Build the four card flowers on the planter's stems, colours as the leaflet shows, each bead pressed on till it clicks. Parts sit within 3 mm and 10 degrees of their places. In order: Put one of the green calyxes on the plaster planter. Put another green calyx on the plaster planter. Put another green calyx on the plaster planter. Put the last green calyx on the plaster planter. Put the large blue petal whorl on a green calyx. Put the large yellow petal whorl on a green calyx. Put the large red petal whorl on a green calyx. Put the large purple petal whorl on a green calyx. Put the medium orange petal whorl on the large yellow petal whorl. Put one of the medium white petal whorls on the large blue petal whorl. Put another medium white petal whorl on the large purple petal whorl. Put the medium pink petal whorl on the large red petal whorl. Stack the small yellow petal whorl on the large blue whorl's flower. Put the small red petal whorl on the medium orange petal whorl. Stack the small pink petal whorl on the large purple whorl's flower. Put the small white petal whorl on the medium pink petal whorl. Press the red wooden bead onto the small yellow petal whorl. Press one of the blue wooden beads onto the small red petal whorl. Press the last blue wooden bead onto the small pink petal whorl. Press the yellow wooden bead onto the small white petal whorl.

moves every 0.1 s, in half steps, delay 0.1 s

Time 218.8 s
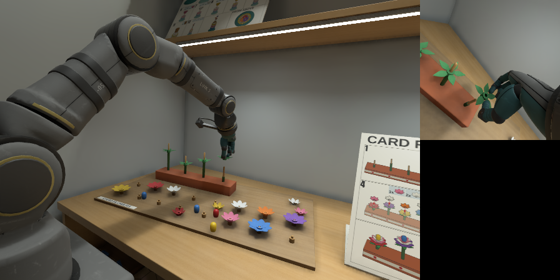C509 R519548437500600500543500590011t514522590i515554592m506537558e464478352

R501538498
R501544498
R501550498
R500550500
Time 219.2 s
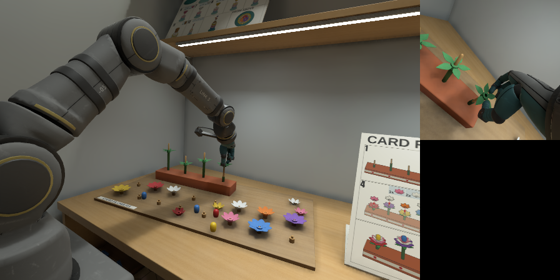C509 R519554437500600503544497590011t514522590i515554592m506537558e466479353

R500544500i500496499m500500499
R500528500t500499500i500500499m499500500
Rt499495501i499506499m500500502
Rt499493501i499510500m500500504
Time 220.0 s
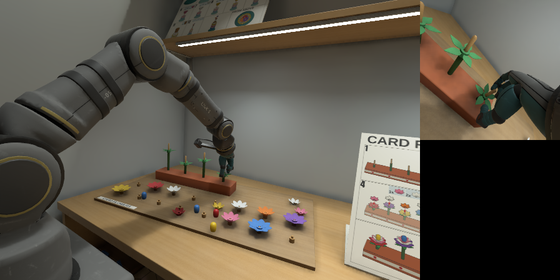C509 R519563437500600503544497590024t513514591i513564592m505536562e468481354

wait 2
R501478498
R502456494t500498500i500503500
R507432479500504500500t500493502i500507502
R513430456500508500500
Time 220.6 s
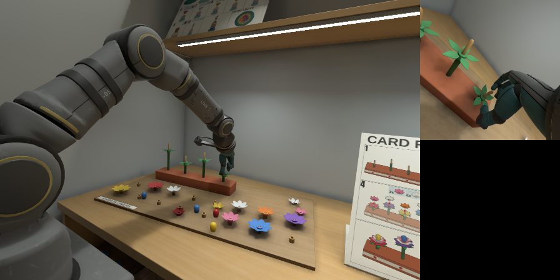C509 R519560436500600503544497590026t513513590i513566592m505537562e467480353

R522454423497514501500
R529486396497518501500
R533514382497520501500
R535526379497520501500
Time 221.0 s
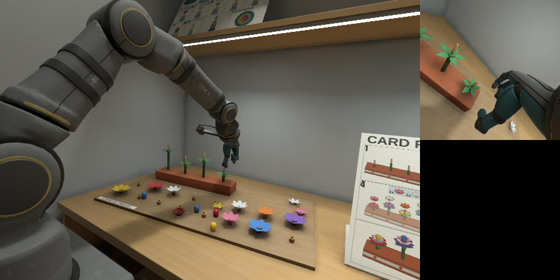C509 R522551425500600502550498587035t513507592i513572594m505537562e464473346

R534534381497520501500
R534536381497520501500
R533538382498520499500
R535538383498520499500
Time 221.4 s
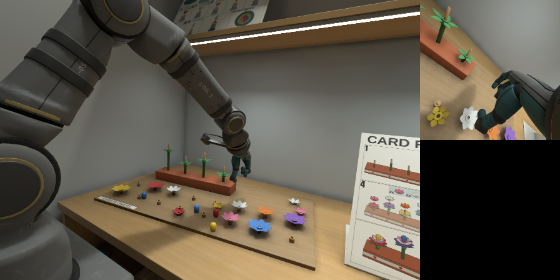C509 R528556404500600501560499580035t513507592i513572594m505537562e465468337

R535540383497520501500
R533538384497518501500
R526532403497516501500
R520522427497512501500e511500474
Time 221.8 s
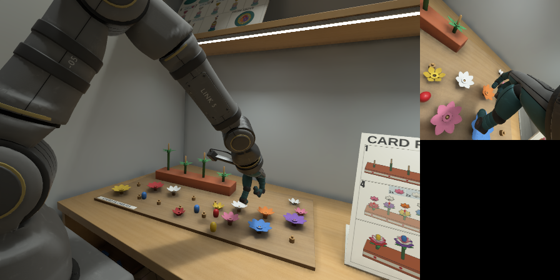C509 R534563384500600500569500572035t513507592i513572594m505537562e468467328

R513512460e504500489
R506506483e501500498
R501502496
hold
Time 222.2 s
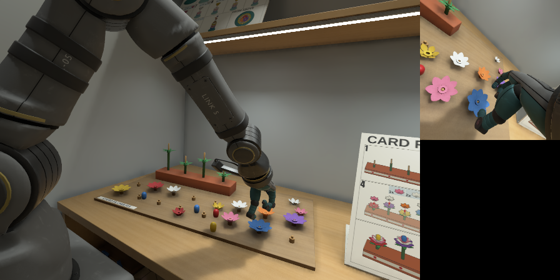C509 R536566374500600500573501569035t513507592i513572594m505537562e469467324

hold
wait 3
R501500503
hold
hold
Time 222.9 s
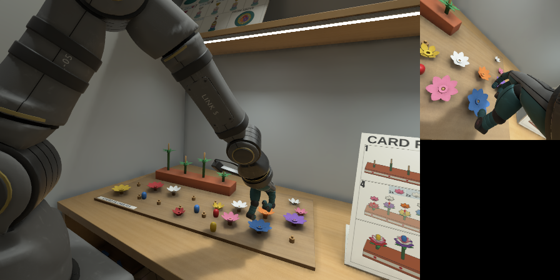C509 R536566374500600499573501569035t513507592i513572594m505537562e469467324

R500500500
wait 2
R500516500
R500532500
R500542500
R500538500
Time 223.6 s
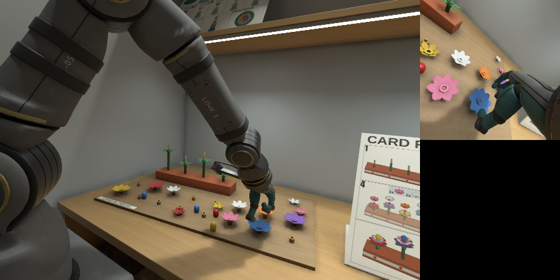C509 R536569374500600499573501569035t513507592i513572594m505537562e471468324

R500524500
R500512500
hold
Rt500503499i500497498
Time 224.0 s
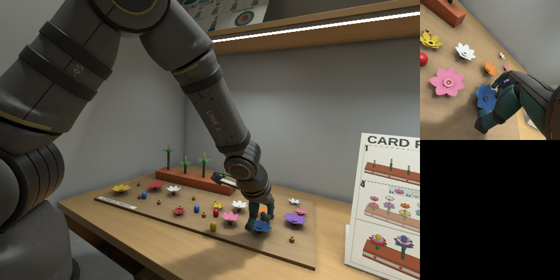C509 R536574374500600499573501569035t513507592i513572594m505537562e476470322

Rt500506498i500495498
Ri500495498
Rt500504499i500496499
Rt500506500i500495500
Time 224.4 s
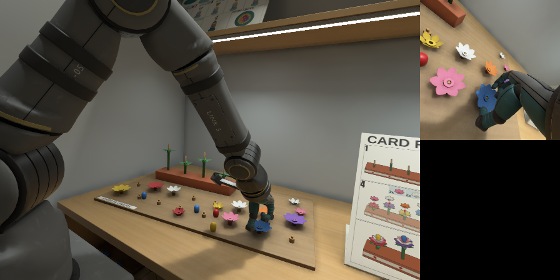C509 R536574374500600499573501569028t513511591i513568592m505537562e476470322

Rt501505500i501495500
hold
Ri501495500
hold
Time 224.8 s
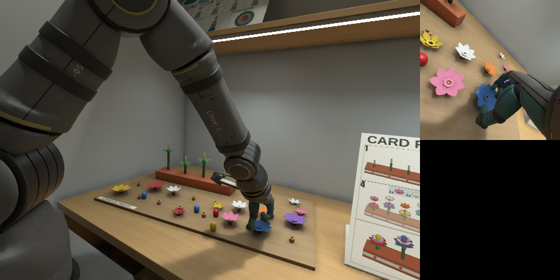C509 R536574374500600499573501569025t514513591i514566592m505537562e476470322

Ri500494499
Rt499499499i500494499
hold
Ri501494499
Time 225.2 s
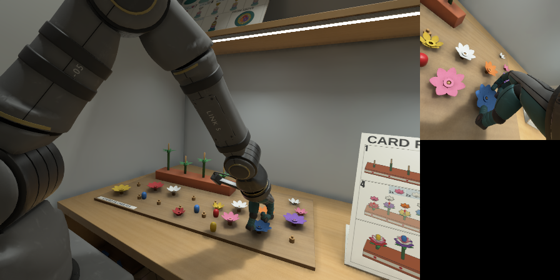C509 R536573374500600499573501569026t514512591i513564592m505537562e476470322

hold
hold
Ri501494499
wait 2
Ri500498499
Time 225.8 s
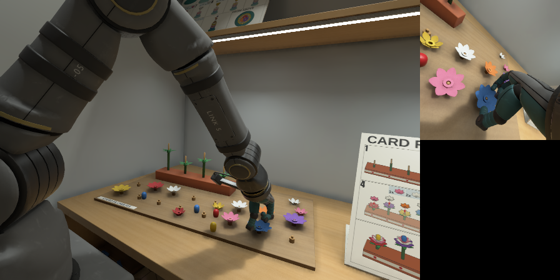C509 R536573374500600499573501569026t513511591i514564592m505537562e476470322

Rt500503500i500496499m500500499
Rm500500497
hold
Rm500500497
hold
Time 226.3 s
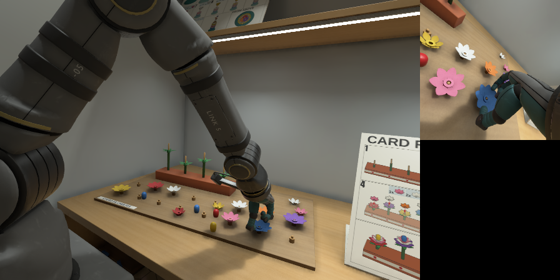C509 R536573374500600499573501569026t513512591i513564592m505537560e476470322

hold
R500486500
R499464504
R485432520501492498500
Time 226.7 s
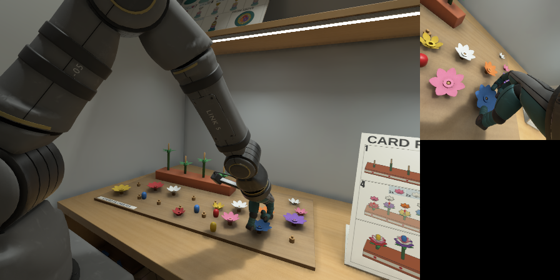C509 R536573374499600499573501569026t513512591i513564592m505537558e475470322

R467410542501484498500
R447408564500478500500
R435418581499476502500
R427432591499476502500
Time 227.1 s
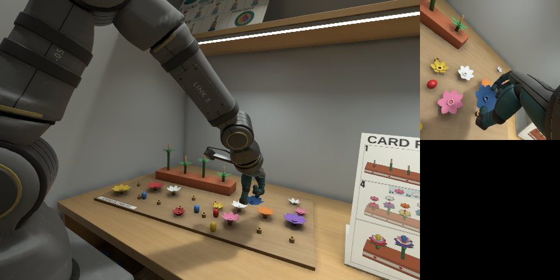C509 R530558382500600500566500575026t513512591i513564592m505537558e464465326

R424440595500476500500
R421446598500476500500
R420450600500476500500
R417454601500476500500
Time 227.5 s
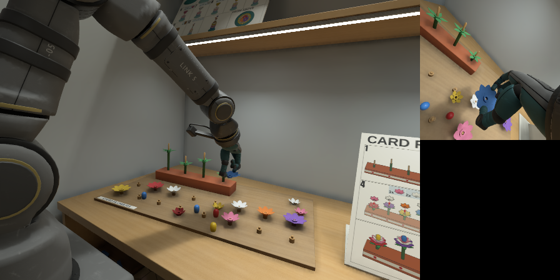C509 R516548399500600499554500584026t513512591i513564592m505537558e456463327

R417458601502476501500
R417462601502476501500
R417464603501476503500
R417468603500476500500
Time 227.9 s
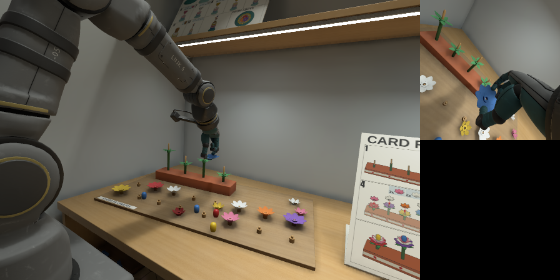C509 R502540416500600500542500591026t513512591i513564592m505537558e453463331

R417470603500476500500
R415474602500476500500
R414476604502476501500
R414480604502476501500
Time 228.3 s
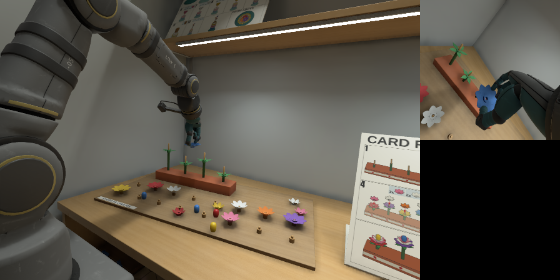C509 R487535434500600499528501596026t513512591i513564592m505537558e453466338

R414484604502476501500
R414490604502476501500
R417496601502476501500
R431500585502480501500
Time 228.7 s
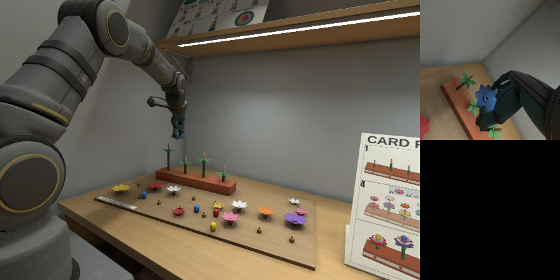C509 R471533453500600499514501599026t513512591i513564592m505537558e452472350

R449502563502484501500
R471502537
hold
hold
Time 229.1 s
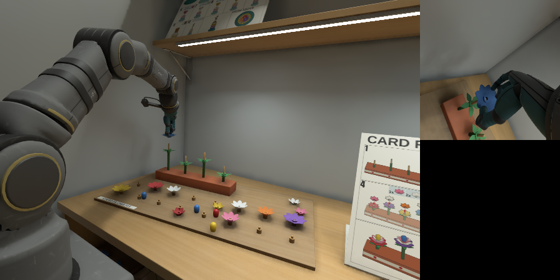C509 R463533463500600500505500600026t513512591i513564592m505537558e452480360

hold
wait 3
R503498497
hold
hold
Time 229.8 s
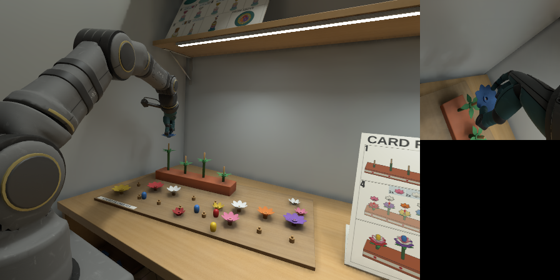C509 R463533463500600500505500600026t513512591i513564592m505537558e452480360

hold
R502510501501500504500
R502524501502498507500
R503534499
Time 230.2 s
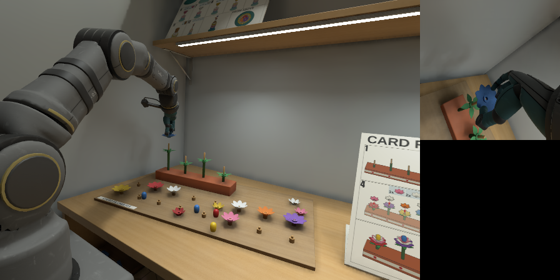C509 R463534463499600500505500600026t513512591i513564592m505537558e452480360

R503536499
R501538498
R503540499
R503538499
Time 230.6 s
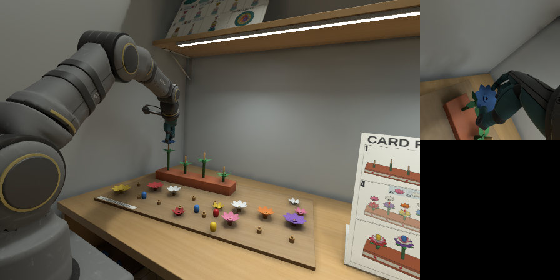C509 R463541463497600501504499600026t513512591i513564592m505537558e453481360

R503530499m500500499
R501518498t500501500i501498500m501500500
Rt500497501i500503501m500500502
Rt501495501i500507501m500500504
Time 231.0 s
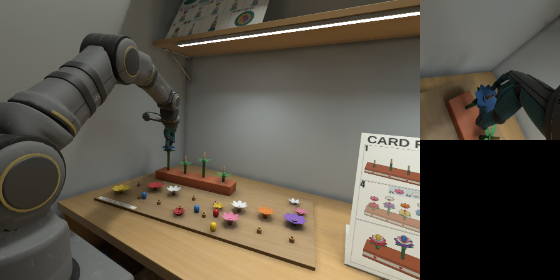C509 R463546463497600501504499600026t513512592i514564593m506537558e454482361

Rt501495501i499508501
Rt499497501
Ri500502500m500500501
hold
hold
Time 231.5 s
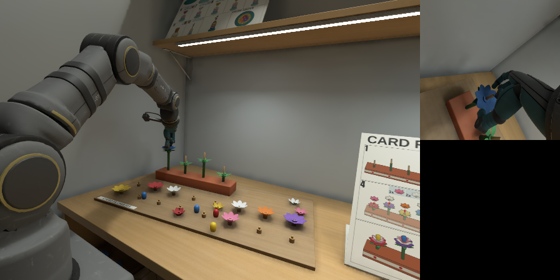C509 R463546463497600501504499600035t513507593i513572594m505536562e454482361

R502478501
R499456496
R482450473
R462464445
R442498421
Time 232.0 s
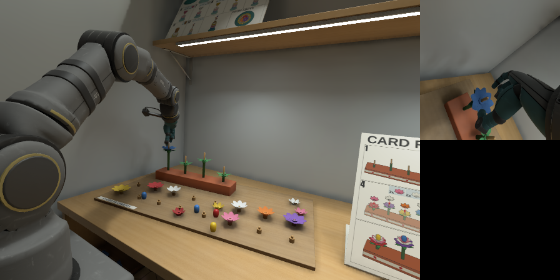C509 R462540462497600501504499600035t513507593i513572594m505536562e453480359

R435530411499500497500
R435556406
R434566408
R436570409498498499500
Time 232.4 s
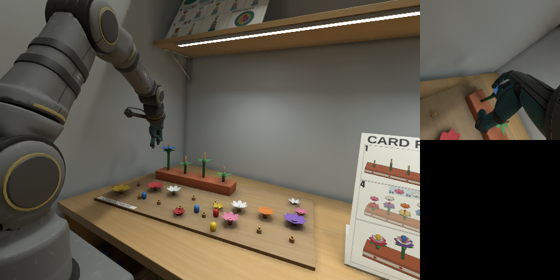C509 R451543448498600501504499600035t513507593i513572594m505536562e447470348

R435572411
R437576411496498499500
R440576416
R450564430
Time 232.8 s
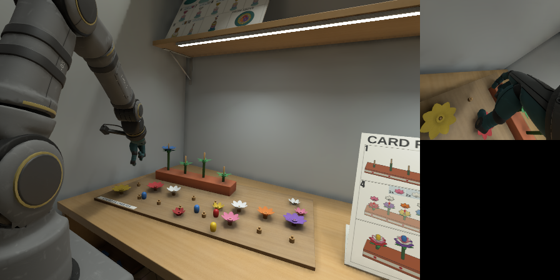C509 R440556432499600501504499600035t513507593i513572594m505536562e442465341

R465548448499500497500
R480528470
hold
hold
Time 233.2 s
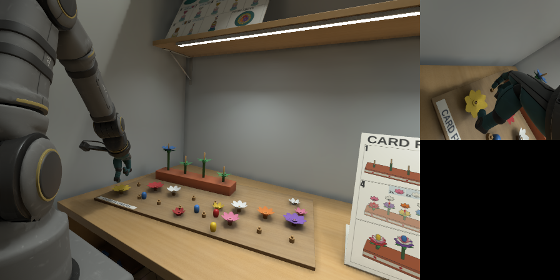C509 R432566422500600500503500600035t513507593i513572594m505536562e435465339

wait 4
R502500501
hold
hold
R500516500
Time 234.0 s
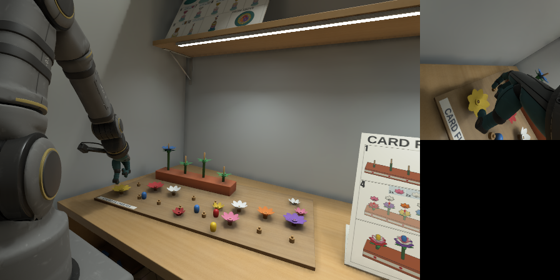C509 R432566422500600500503500600035t513507593i513572594m505536562e435465339

R500532500
R501542498
R503538499
R503526499
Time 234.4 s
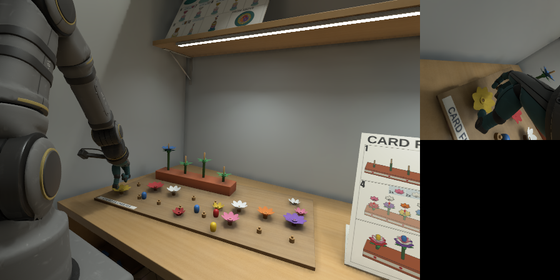C509 R432571422500600499503501600035t513507593i513572594m505536562e434466342

hold
hold
Rt501502499i500497498
Rt501506498i500495498
Ri500495498
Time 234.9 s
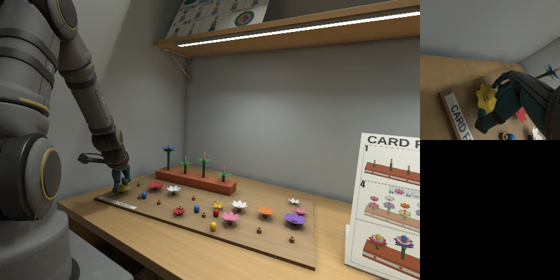C509 R432574422500600500503500600033t513508593i513570593m505536562e433468344

Rt500504498i500496499
Rt499498500i500495500
Rt500501500i500499500
Rt500504499i500499499m500500499
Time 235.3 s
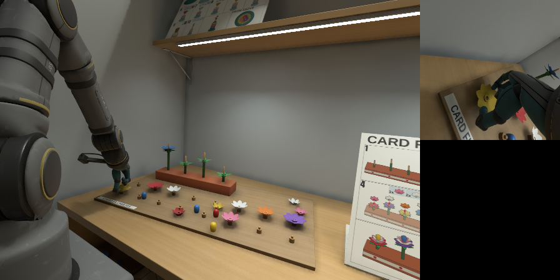C509 R432574422500600500503500600028t513511591i513565591m505536562e433468344

Rm500500498
Ri500498500m500500497
hold
Rm500500498
Rm500500498
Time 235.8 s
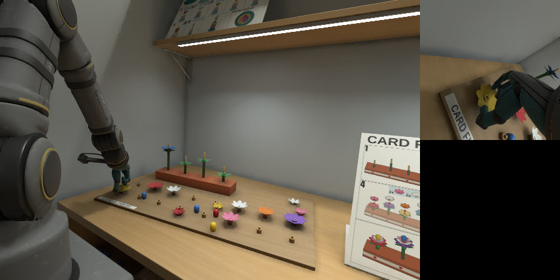C509 R432574422500600500503500600026t513513590i513566591m505537560e433468344

hold
hold
R502486501
R503468503
R519438513
